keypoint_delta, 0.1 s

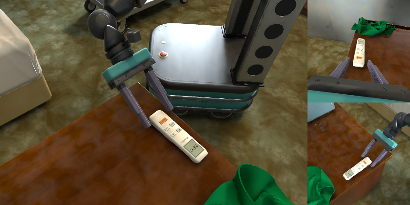R 28 534 394, 54 62 -58, -73 0 -68, 70. Camera 561, 3 78 63, 100 -3 0

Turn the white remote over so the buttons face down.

R500500500
